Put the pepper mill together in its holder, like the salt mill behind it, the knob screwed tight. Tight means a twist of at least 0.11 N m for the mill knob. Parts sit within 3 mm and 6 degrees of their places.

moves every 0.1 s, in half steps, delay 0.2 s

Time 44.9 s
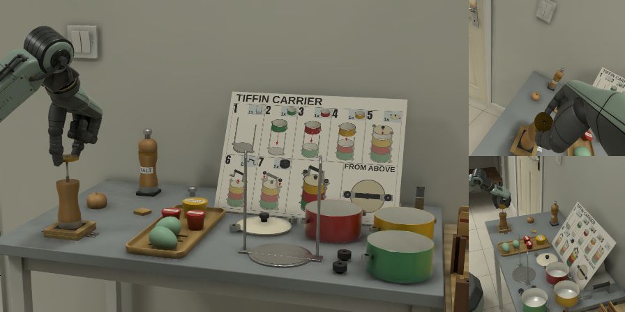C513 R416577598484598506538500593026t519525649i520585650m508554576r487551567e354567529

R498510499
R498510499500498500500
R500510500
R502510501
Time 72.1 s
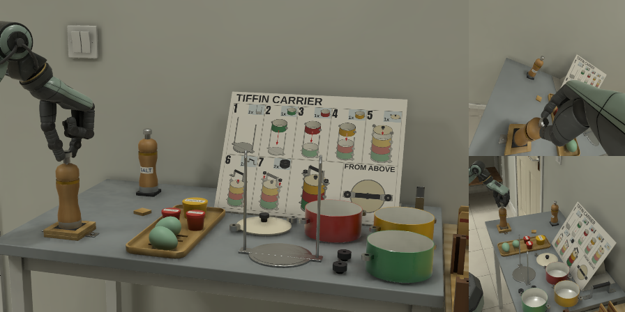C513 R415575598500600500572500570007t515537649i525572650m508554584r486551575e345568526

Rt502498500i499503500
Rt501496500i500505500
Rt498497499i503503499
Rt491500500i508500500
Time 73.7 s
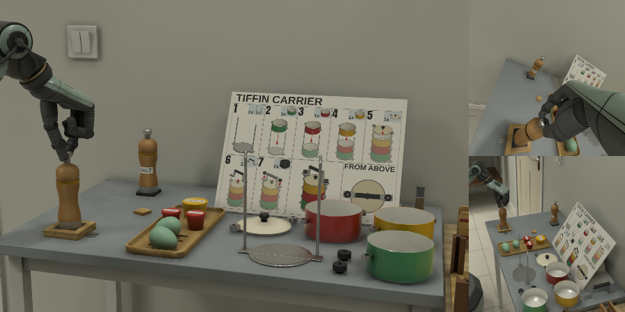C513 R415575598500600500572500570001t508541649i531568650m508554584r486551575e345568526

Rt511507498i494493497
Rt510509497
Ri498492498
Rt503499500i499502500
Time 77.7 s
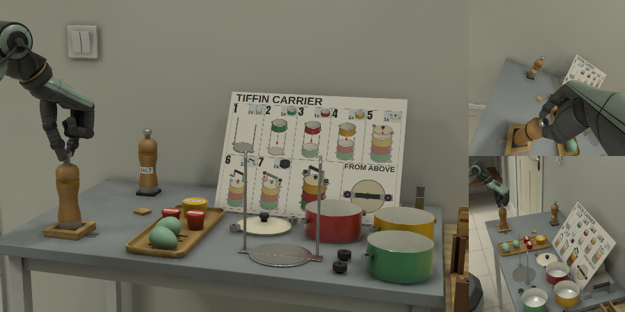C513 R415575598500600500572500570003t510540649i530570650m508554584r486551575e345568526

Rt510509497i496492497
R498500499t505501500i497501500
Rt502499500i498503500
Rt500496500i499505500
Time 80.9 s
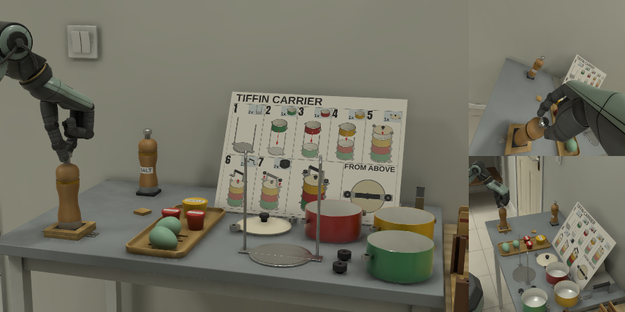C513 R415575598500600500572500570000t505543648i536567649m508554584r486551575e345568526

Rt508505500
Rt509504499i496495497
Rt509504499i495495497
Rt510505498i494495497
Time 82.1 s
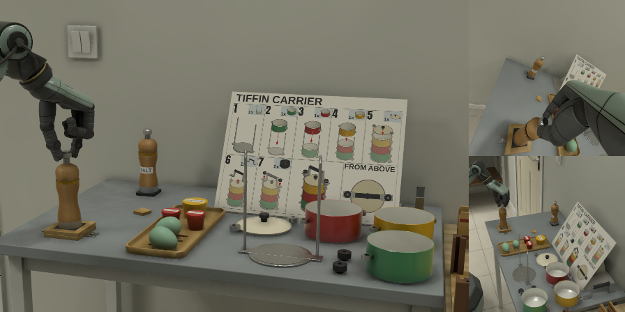C513 R415575598500600500572500570009t520536649i521573651m508554584r486551575e345568526

Rt491500500i508500500
Rt486505500i513496500
Rt486508500i513493500
Rt492508500i507492500
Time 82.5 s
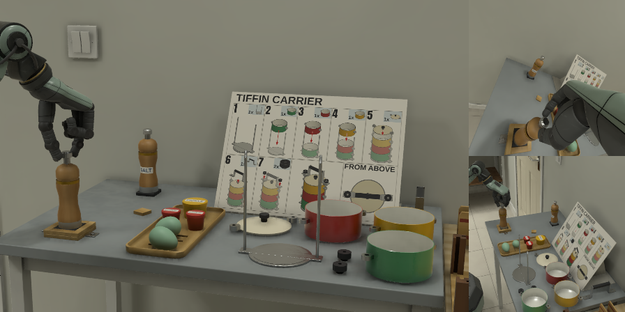C513 R415575598500600500572500570012t511534648i529575650m508554584r486551575e345568526

Rt500509500i500492499
Rt506509499i495490498
Rt508509499i494491498
Rt508505500i496494499
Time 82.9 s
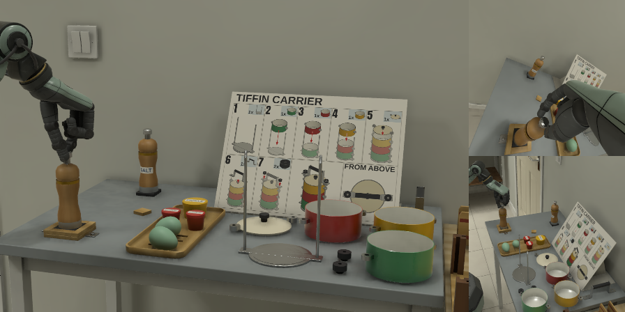C513 R415575598500600500572500570000t505543648i536567649m508554584r486551575e345568526

Rt508504500i496495498
Rt510504499i496495497
Rt510504498i495495497
Rt511505498i495495497
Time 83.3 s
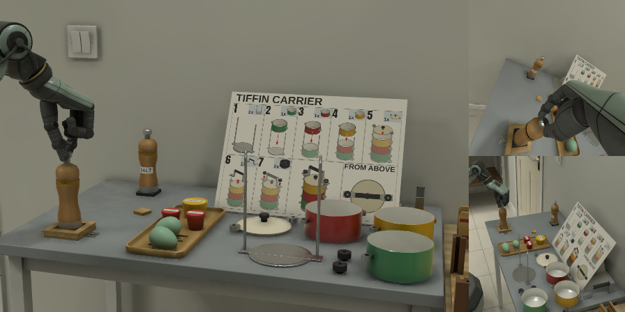C513 R415575598500600500572500570000t507542649i532567650m508554584r486551575e345568526

Rt511506498i494494497
Rt510507498i494494497
Rt509508498i495493498
Rt508509498
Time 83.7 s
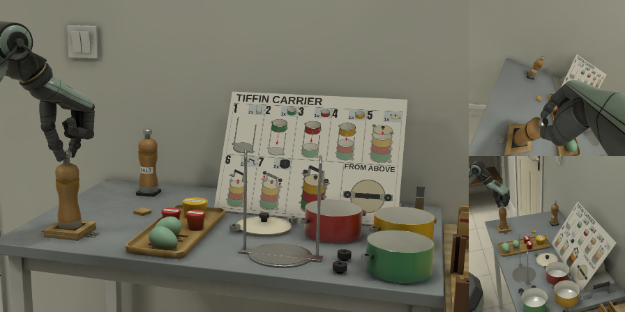C513 R415575598500600500572500570007t515537649i525572650m508554584r486551575e345568526

Rt503499500i498502500
Rt501496500i500504500
Rt499496499i501504499
Rt494498500i506502500
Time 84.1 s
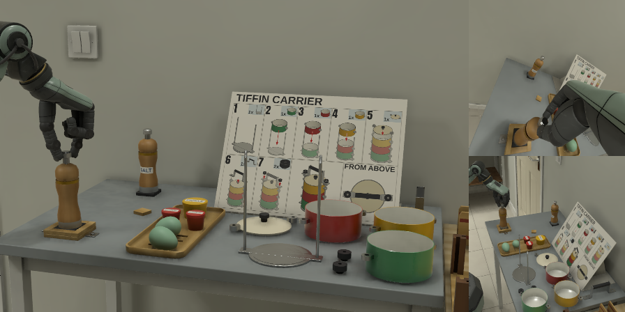C513 R415575598500600500572500570009t520536649i521574650m508554584r486551575e345568526

Rt488503500i511498500
Rt485507500i514494500
Rt489509500i510492500
Rt497508499i503492499
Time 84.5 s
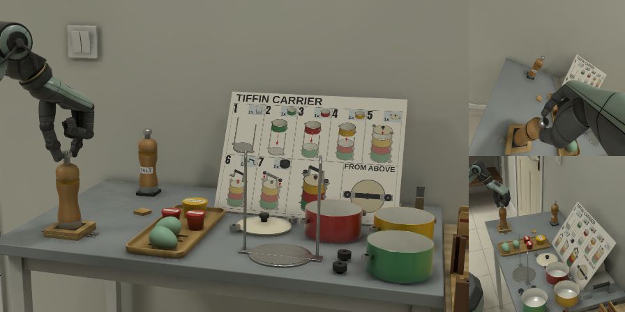C513 R415575598500600500572500570012t511534649i530575650m508554584r486551575e345568526

Rt505509499i497491498
Rt508509499i494490498
Rt508505500i495493499
Rt508505500i496494499
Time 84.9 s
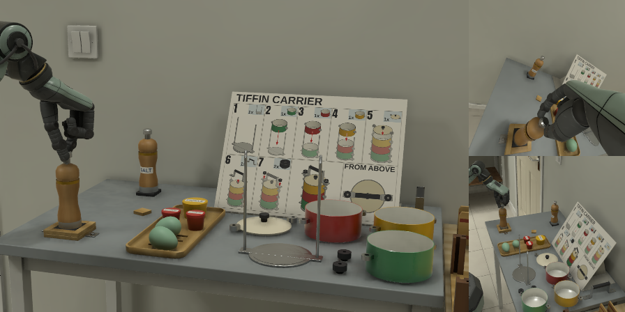C513 R415575598500600500572500570000t506543648i535566650m508554584r486551575e345568526

Rt509505499i496495497
Rt509505499i495495497
Rt510505498i494495497
Rt511505498i494494497
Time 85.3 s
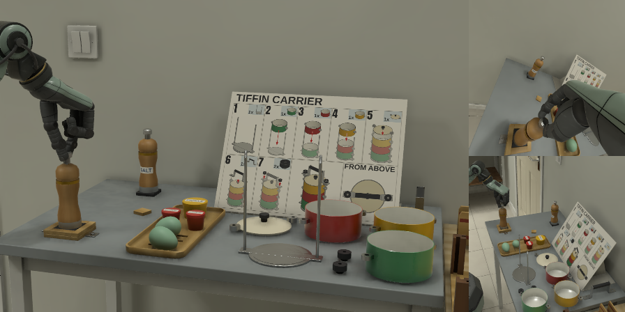C513 R415575598500600500572500570001t508541649i531569650m508554584r486551575e345568526

Rt511507498i494494497
Rt510508497i495493497
Rt509509497
Rt504499500i498500500
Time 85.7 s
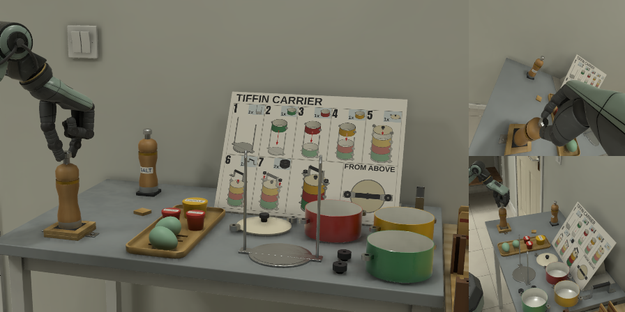C513 R415575598500600500572500570007t516537649i523572650m508554584r486551575e345568526

Rt502497500i499504500
Rt500496500i500505500
Rt496498500i504503500
Rt490501500i510499500
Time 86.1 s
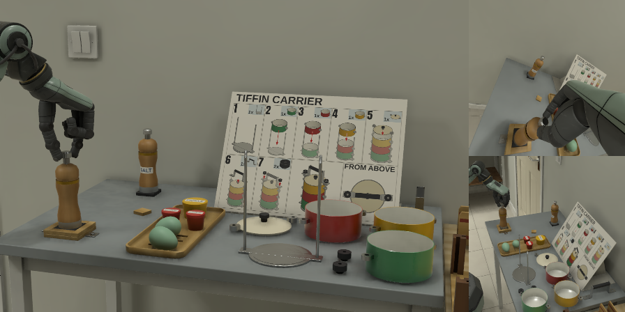C513 R415575598500600500572500570012t520534649i521576650m508554584r486551575e345568526

Rt486505500i514494500
Rt487508500i512492500
Rt494508499i506492499
Rt502509499i499492498
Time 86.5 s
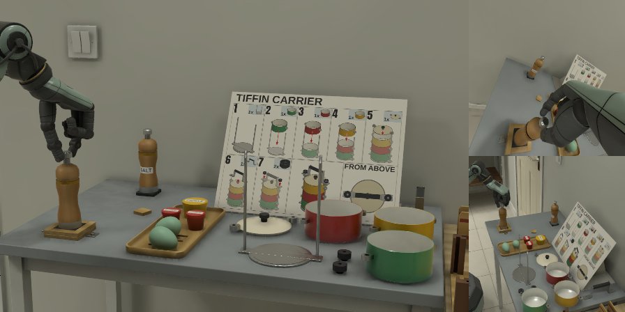C513 R415575598500600500572500570009t508536649i534573650m508554584r486551575e345568526

Rt507510499i495491498
Rt508506500i494493499
Rt508505500
Ri496495498
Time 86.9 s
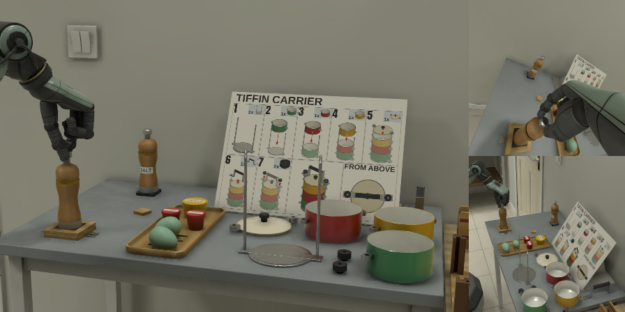C513 R415575598500600500572500570000t506543648i535566650m508554584r486551575e345568526

Rt509505499i496495497
Rt510505498i495495497
Rt511505498i494495497
Rt511506498i493494497
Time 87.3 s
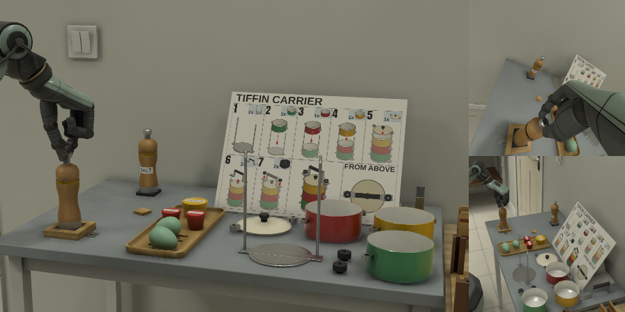C513 R415575598500600500572500570001t509541649i532568650m508554584r486551575e345568526

Rt511507498i494493497
hold
Rt504500500i497500500
Rt502498499i499502500
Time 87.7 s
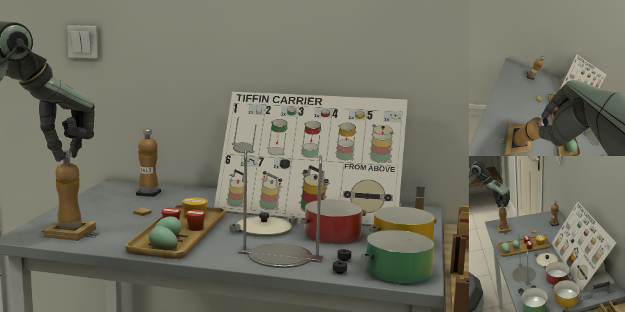C513 R415575598500600500572500570007t517537649i523572650m508554584r486551575e345568526

Rt501496499i499504500
Rt499497499i502503499
Rt493499500i507501500
Rt487504500i512497500
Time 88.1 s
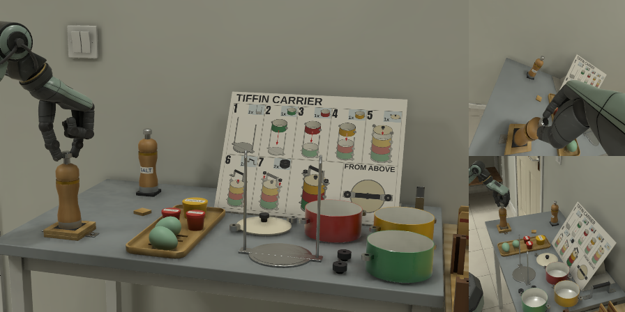C513 R415575598500600500572500570012t520534648i521575650m508554584r486551575e345568526

Rt485507500i513493500
Rt491508500i509492500
Rt499509500i502492499
Rt505510499i496491498
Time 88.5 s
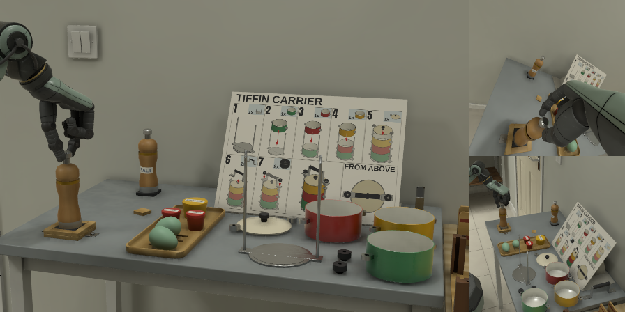C513 R415575598500600500572500570005t504539648i536570650m508554584r486551575e345568526

Rt508509499i494491497
Rt508505500i496494499
Rt508504500i496495498
Rt509504499i496495498
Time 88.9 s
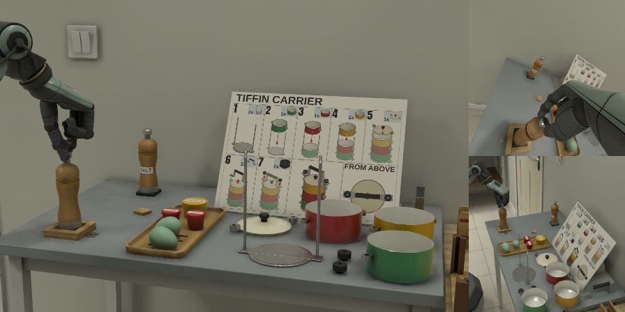C513 R415575598500600500572500570000t506544648i534566650m508554584r486551575e345568526

Rt509504498i495495497
Rt510505498i494495497
Rt511506498i494495497
Rt511507498i494494497
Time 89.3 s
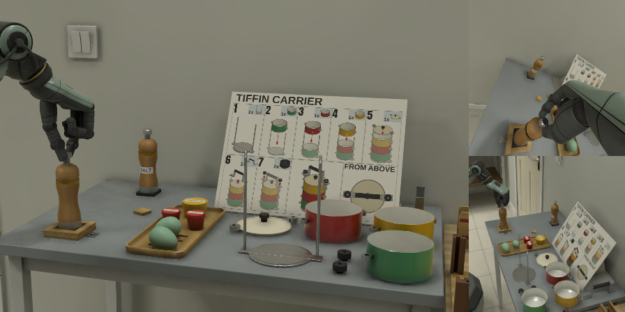C513 R415575598500600500572500570003t510540649i531569650m508554584r486551575e345568526

Rt510508498i495493498
hold
Rt503499500i498501500
Rt500496499i499504499
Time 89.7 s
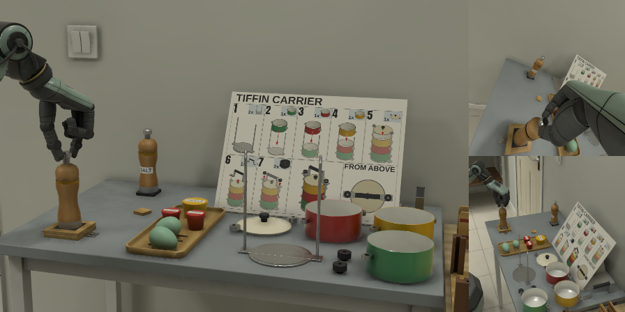C513 R415575598500600500572500570008t519537649i523573650m508554584r486551575e345568526

Ri500504499
Rt495498500i505502500
Rt489502500i510498500
Rt486506500i514494500
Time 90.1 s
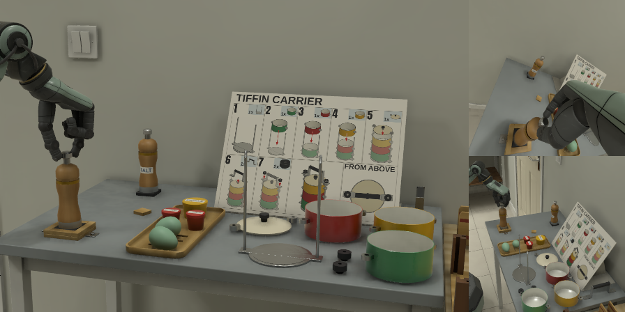C513 R415575598500600500572500570013t519533648i523577650m508554584r486551575e345568526

Rt487508500i511493500
Rt495508500i505492500
Rt503509500i498491499
Rt508510499i494490498
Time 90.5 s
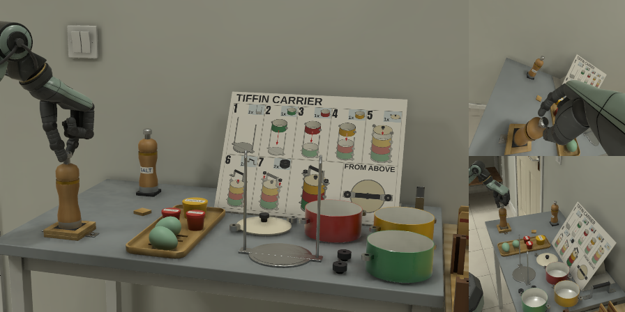C513 R415575598500600500572500570005t504539649i537571650m508554584r486551575e345568526

Rt509506500
Ri496495498
Rt508504499i496495497
Rt509504498i495495497
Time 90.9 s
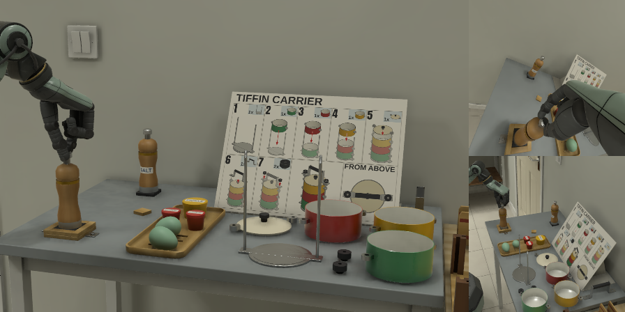C513 R415575598500600500572500570000t507543649i533567650m508554584r486551575e345568526

R500502500t509504498i494495497
Rt510505498i494494497
Rt511507498i494494497
Rt510508498i495493498
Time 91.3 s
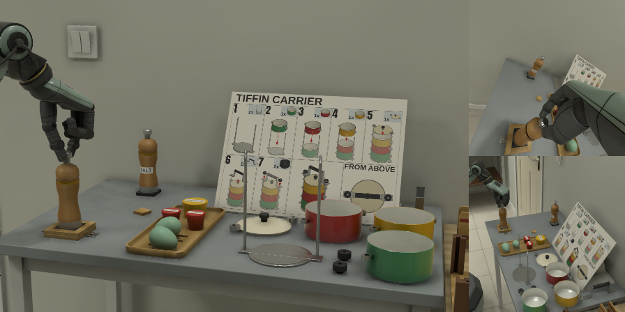C513 R415575598500600500572500570004t511539649i529570650m508554584r486551575e345568526

Rt509509498
Rt504500500i497500500
Rt502497499i499503499
Rt501496499i499504499
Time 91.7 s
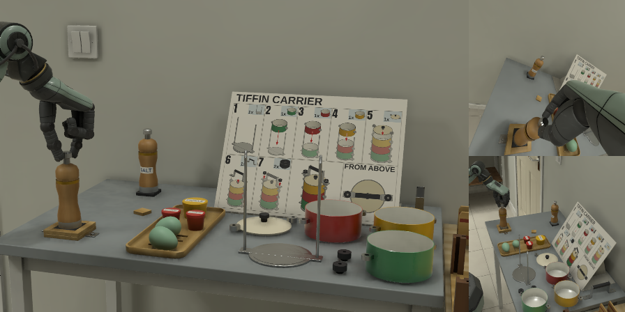C513 R415575598500600500572500570008t519537649i522573651m508554584r486551575e345568526

Rt498497499i503503499
Rt492500500i509500500
Rt486504500i513496500
Rt486508500i513493500
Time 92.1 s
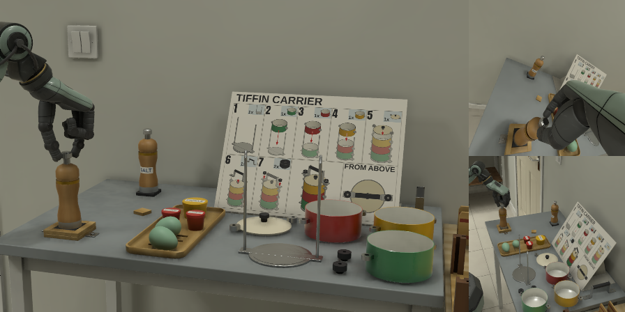C513 R415575598500600500572500570013t518533648i523577649m508554584r486551575e345568526

Rt492508500i507492500
Rt500509500i500492499
Rt506510499i495490498
Rt508509499i494491498
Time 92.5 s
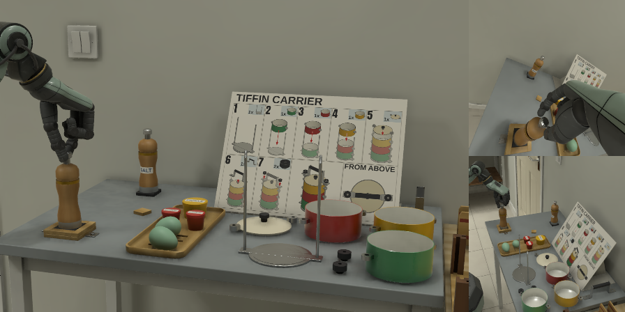C513 R415575598500600500572500570002t504540648i537569650m508554584r486551575e345568526

Rt508505500i496494499
Rt508504500i496495498
Rt510504499i496495497
Rt511504498i495495497
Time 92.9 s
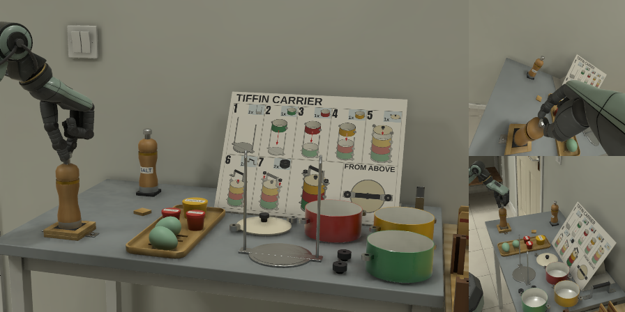C513 R415575598500600500572500570000t506543649i533567650m508554584r486551575e345568526

Rt511505498i494495497
Rt511506498i494494497
Rt510507498i494493498
Rt509508498i495492498
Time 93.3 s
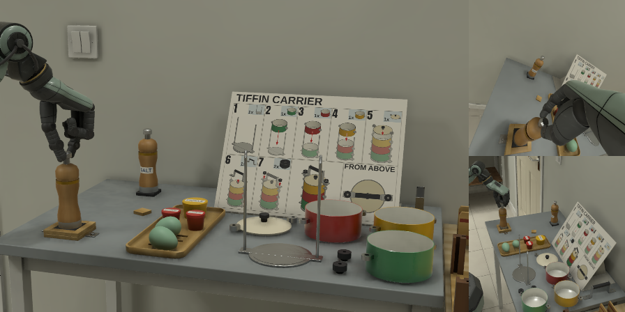C513 R415575598500600500572500570005t512538649i528571650m508554584r486551575e345568526

hold
Rt502499499i498502499
Rt501496499i500505499
Rt499496499i501504499
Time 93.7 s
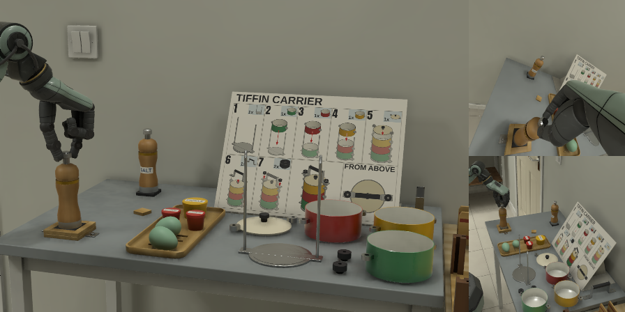C513 R415575598500600500572500570008t520536649i521572650m508554584r486551575e345568526

Rt494499500i506502500
Rt488503500i511497500
Rt486507500i514494500
Rt489508500i510492500
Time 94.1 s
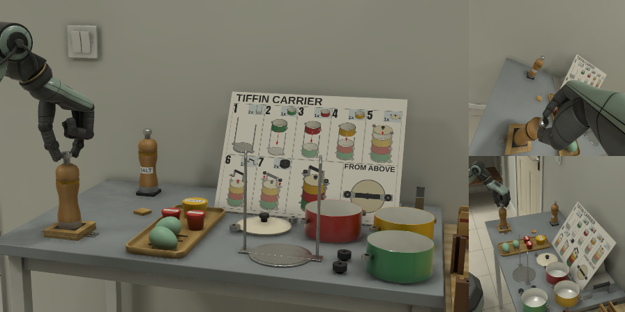C513 R415575598500600500572500570013t516533648i525576650m508554584r486551575e345568526

Rt497508500i504492500
Rt504509500i497491499
Rt508510499i494490498
Rt508506500i495494498
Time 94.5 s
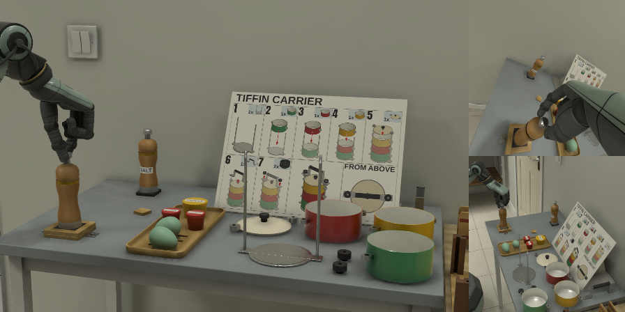C513 R415575598500600500572500570000t505543648i536566650m508554584r486551575e345568526

Rt508505500
Rt509504499i496495497
Rt509504498i495495497
Rt511504498i494495497
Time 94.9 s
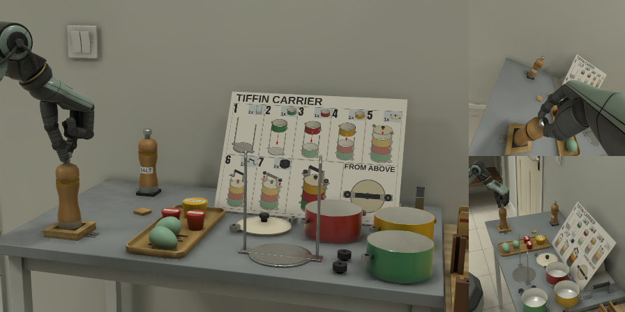C513 R415575598500600500572500570000t507543649i533567650m508554584r486551575e345568526

Rt511505498i494494497
Rt511507498i494494497
Rt510508498i495493498
hold
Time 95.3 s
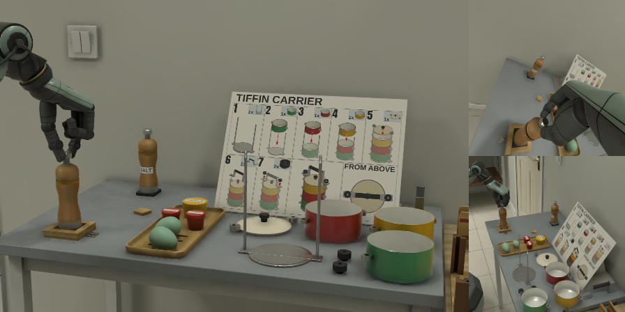C513 R415575598500600500572500570006t515537649i526572650m508554584r486551575e345568526

Rt503500500i497501500
Rt501497499i499503499
Rt500496499i499504499
Rt497497500i504502500
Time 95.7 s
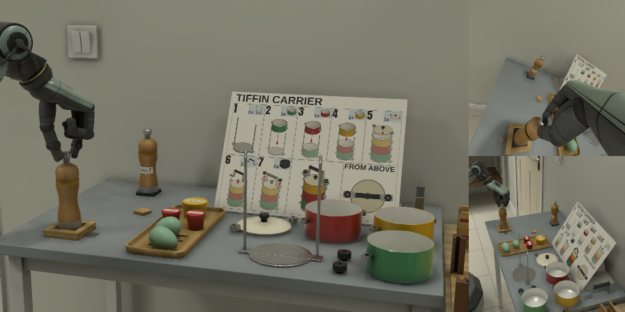C513 R415575598500600500572500570010t519536649i521574650m508554584r486551575e345568526

Rt490500500i509499500
Rt486505500i514495500
Rt486508500i512493500
Rt494509500i506493500
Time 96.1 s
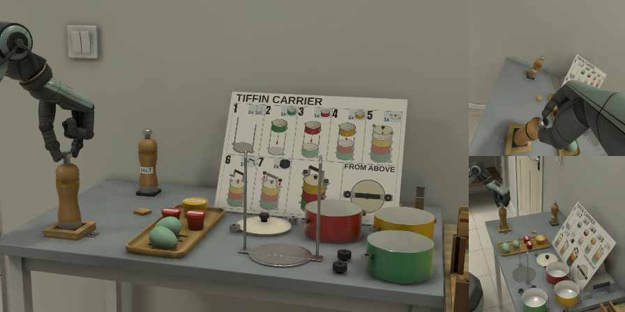C513 R415575598500600500572500570013t513533649i528576650m508554584r486551575e345568526

Rt502509500i499492499
Rt508510499i495490498
Rt509506500i495492498
Ri496494498
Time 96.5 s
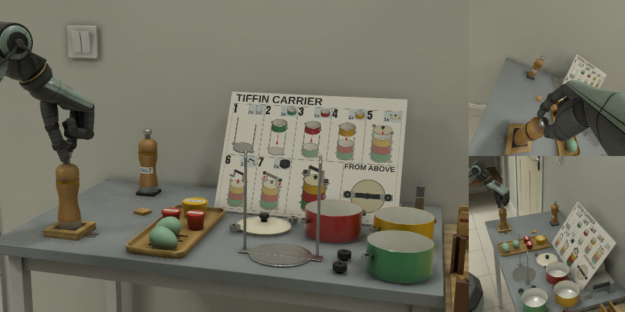C513 R415575598500600500572500570000t505543649i535567650m508554584r486551575e345568526

Rt508504499i496495497
Rt509505499i495495498
Rt510505498i494495497
Rt511505498i494495497
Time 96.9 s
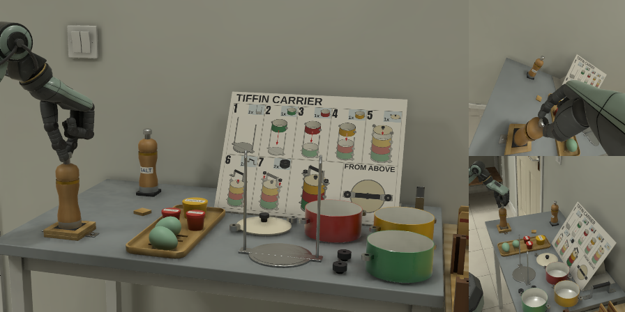C513 R415575598500600500572500570001t508541649i532568650m508554584r486551575e345568526

Rt511506498i494494497
Rt511507497i495493497
Ri496492498
Rt504500500i497500500
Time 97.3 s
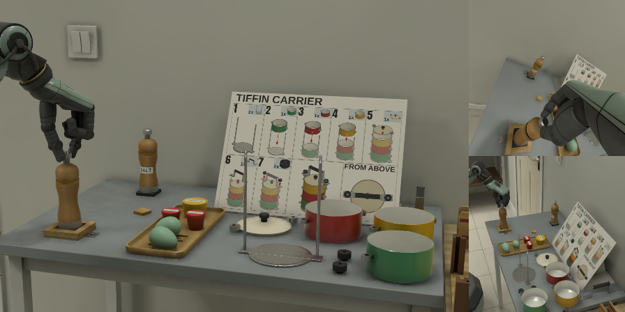C513 R415575598500600500572500570007t516537649i525572650m508554584r486551575e345568526

Rt501498500i498502500
Rt501496500i500504500
Rt499497499i502503499
Rt493499500i507501500
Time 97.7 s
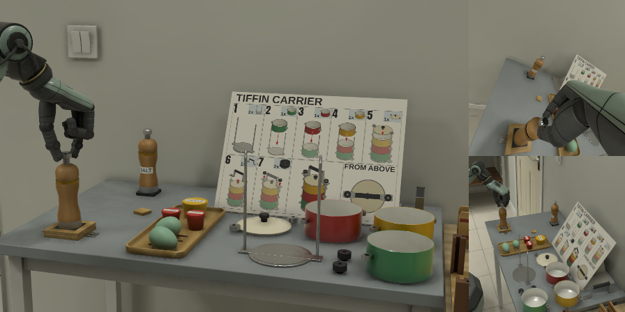C513 R415575598500600500572500570011t519534649i521575650m508554584r486551575e345568526

Rt487504500i512497500
Rt485508500i513493500
Rt491509500i509492500
Rt499509500i502492499
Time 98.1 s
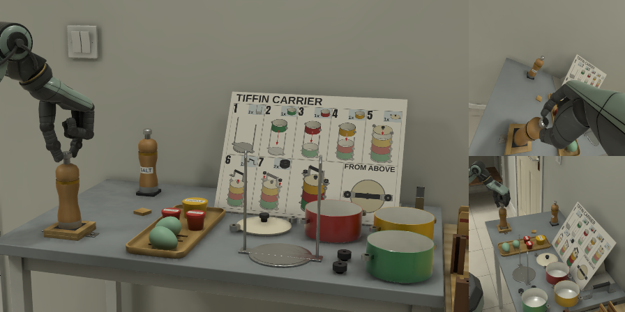C513 R415575598500600500572500570011t510535649i531575650m508554584r486551575e345568526

Rt505509499i496491498
Rt508509499i494491497
Rt508505499i495494498
Ri496495498
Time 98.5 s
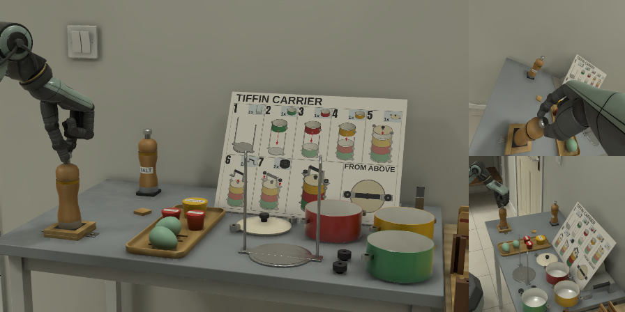C513 R415575598500600500572500570000t506544648i535566650m508554584r486551575e345568526

Rt509504499i496495498
Rt509504499i495495498
Rt510505498i494495497
Rt511506498i494494497
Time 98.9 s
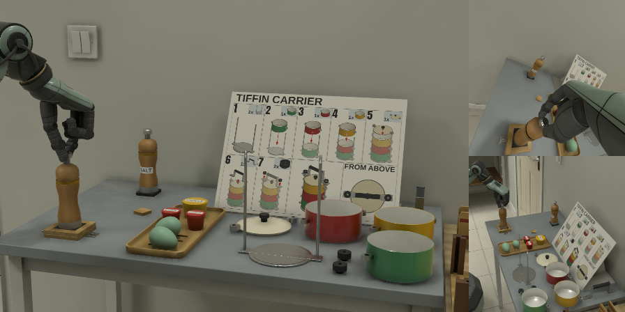C513 R415575598500600500572500570002t509540649i531569650m508554584r486551575e345568526

Rt511507498i495494497
Rt510508498i495493498
hold
Rt503499500i497501500
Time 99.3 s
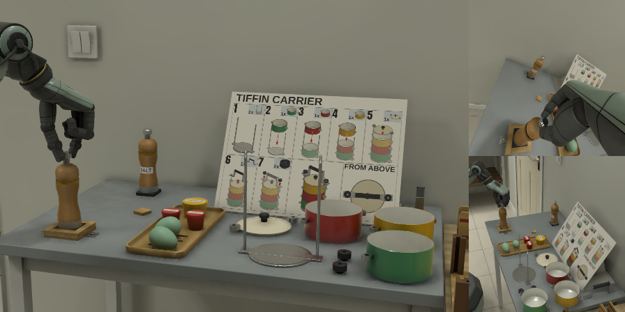C513 R415575598500600500572500570007t516537649i525572650m508554584r486551575e345568526

Rt501496499i499504499
Rt500496499i501504499
Rt495498500i505502500
Rt489502500i511499500
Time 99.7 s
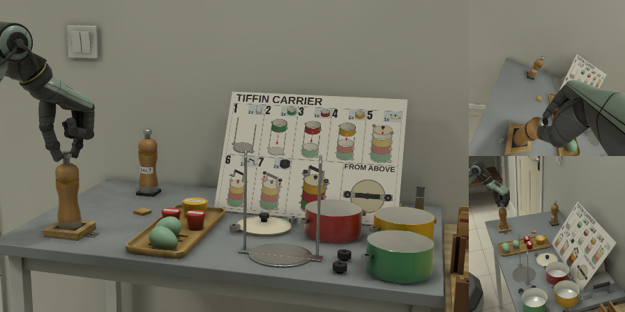C513 R415575598500600500572500570012t520534648i521575650m508554584r486551575e345568526

Rt485506500i513494500
Rt488508500i512493500
Rt495508500i504492500
Rt503509500i498491499
